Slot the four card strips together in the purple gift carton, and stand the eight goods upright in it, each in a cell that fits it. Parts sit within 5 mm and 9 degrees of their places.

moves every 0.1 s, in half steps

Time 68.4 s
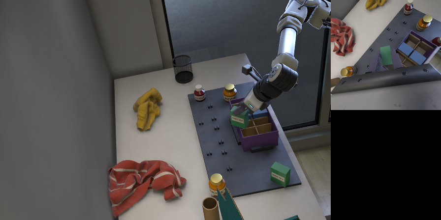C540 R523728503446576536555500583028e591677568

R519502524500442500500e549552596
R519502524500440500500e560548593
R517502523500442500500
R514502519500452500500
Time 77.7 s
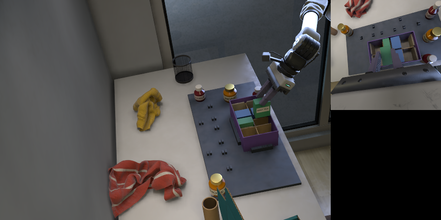C540 R543731513437577492489501599028e618693599

R500524500
R501528498
R503530499
R502534501
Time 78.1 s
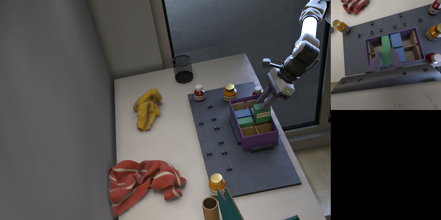C540 R543737513437577492489501599028e618696600

R502534501
R500536500
R500536500
R500534500
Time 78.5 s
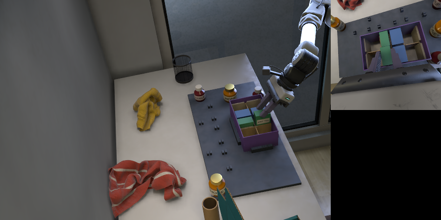C540 R543745513437577492489501599028e617700600

R500526500
R500516500
R500508500
hold
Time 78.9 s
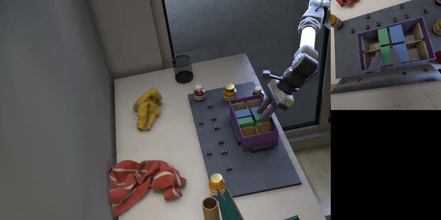C540 R543748513437577492489501599028e617703600

hold
hold
R500498500500500500505
hold
R500500500
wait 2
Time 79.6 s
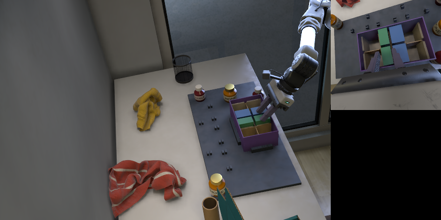C540 R543748513437577492489501599033e617703600

hold
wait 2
R499488502500502500500
R498476508500502500520
R488470530500504500500
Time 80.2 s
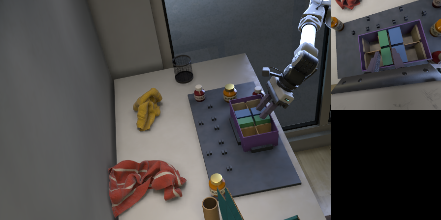C540 R543746514437577493489501599033e617701600

R474472554500508500500
R465478574500512500500e539488517
R459484585500512500500e544490520
R459490589502512501500
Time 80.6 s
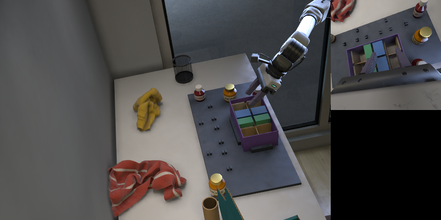C540 R536741529436577498497501600053e626699604

R459494589501512503500
R457498588499512502500
R457500588500512500500
R461504586502512501500
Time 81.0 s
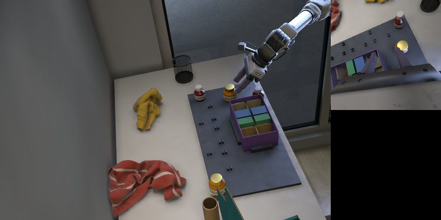C540 R527740549436577504506500600053e632701607

R463506578501510503500
R472510562499508502500
R481510542500506500500
R488510521502504501500
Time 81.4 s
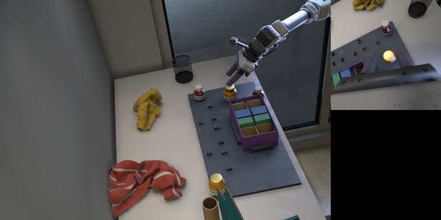C540 R521742563436576508512500599053e634703608

R496508507
R499506502
R500502500
hold
hold
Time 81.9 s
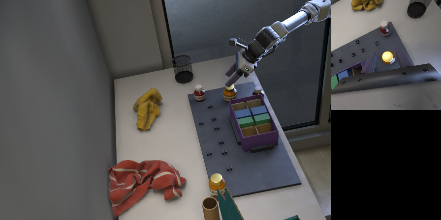C540 R521743564435576508513500599053e634704608

hold
R500514500
R501530498
R501538498
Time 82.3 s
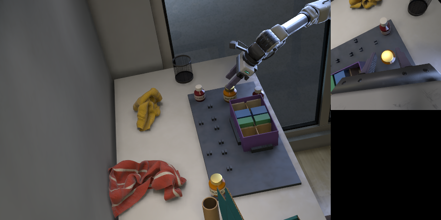C540 R521746563435576509513500599053e634706608

R500538500500500500478
R500526500
R500512500
hold
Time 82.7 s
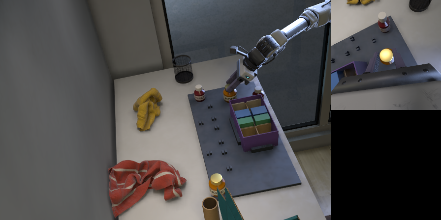C540 R521752564435576509513500599036e634709608

hold
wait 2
R500488500
R501470498
R501440489500496500500
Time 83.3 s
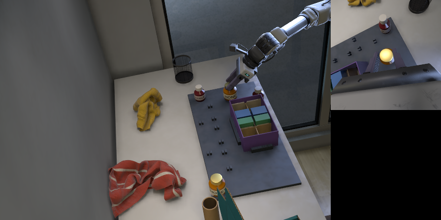C540 R521749563436576508513500599036e634707608

R505420475500492500500e494450494
R510420450500492500500
R513430427499492502500
R516448410499490502500
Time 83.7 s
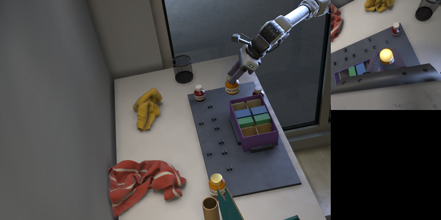C540 R523732551435576504506500600036e631698606

R518464402502490501500
R518478398502490501500
R518484395500490500500
R518492395500490500500
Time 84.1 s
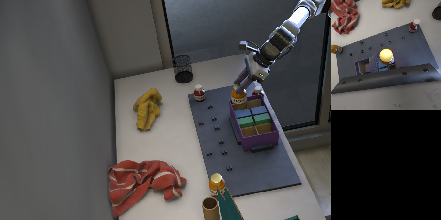C540 R526727528435576499499500600036e621692601

R518496395500490500500
R518502395500490500500
R516504401499490502500
R514508423499492502500
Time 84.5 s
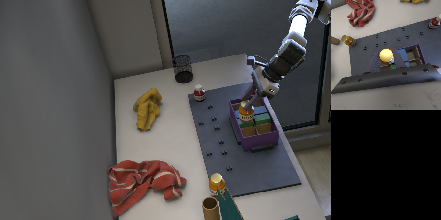C540 R529728506435576495491500600036e608689592

R511510444500494500500
R507510467
R502508488
R501504498
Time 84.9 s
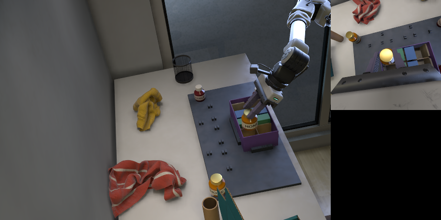C540 R530730500435576493490500599036e602689587

hold
hold
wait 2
R500508500
R500518500
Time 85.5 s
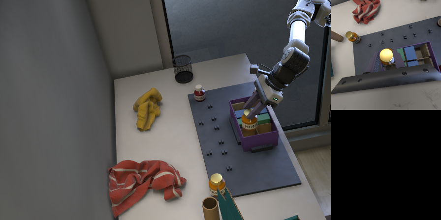C540 R530731500435576493490500599036e602690588

R500524500e499508502
R500528500e498506499
R498530499
R498532499
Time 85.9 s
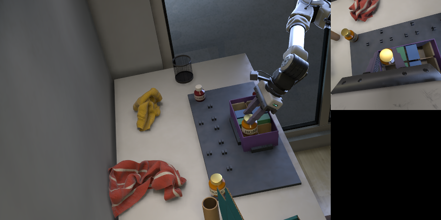C540 R530738499435576494490500599036e602692588

R500536500
R502540501
R500540500
R500536500
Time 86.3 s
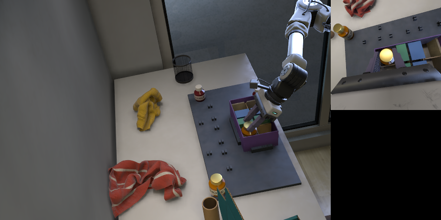C540 R530746500435576493490500599036e601697588

R501526498
R503516499
R502508501
hold
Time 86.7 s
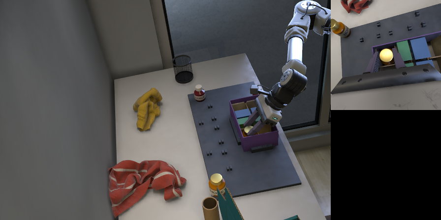C540 R530751499435576493489500599036e600699588

hold
hold
R500500500500500500510
R500500500500500500504
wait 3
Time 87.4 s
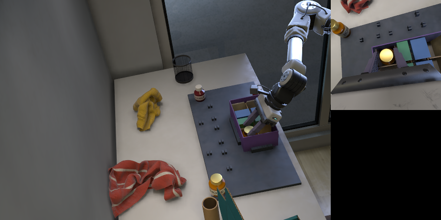C540 R530751500435576493490500599042e600699588

hold
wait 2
R500486500
R500470500
R500448500
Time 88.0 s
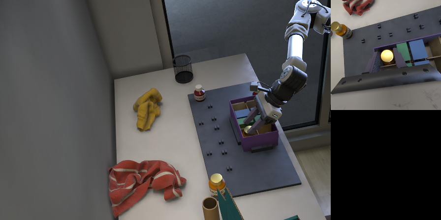C540 R530746499435576493490500599040e601698588

R495432493500498500512
R475444463499496502500
R454468431499492502500
R444488416501490503500e442488431
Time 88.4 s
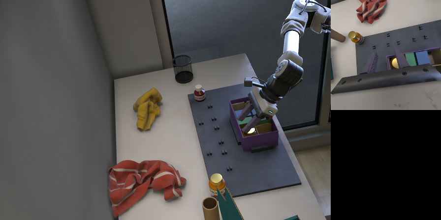C540 R525736492435575491486500599047e595693582

R444494416501492503500
R444496416499492502500
R442498415498490503500
R441500414498490503500
